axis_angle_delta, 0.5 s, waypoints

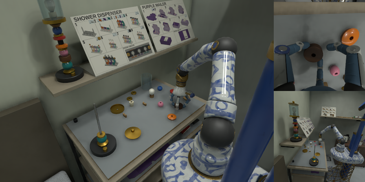R 416 -276 31, -8 15 -99, 54 84 9, 52, tips 0 -38 141, 26 15 137, -29 20 139. Base. Camera -98 485 734, 65 -54 -54, -66 -75 -5

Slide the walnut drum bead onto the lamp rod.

position: 0.0 0.0 0.0; gripper: 3.5; thumb: 0.0 0.8 -0.4; index: -0.3 -0.2 -0.3; middle: 0.4 -0.7 -0.3
base: 0.0 0.0 0.0
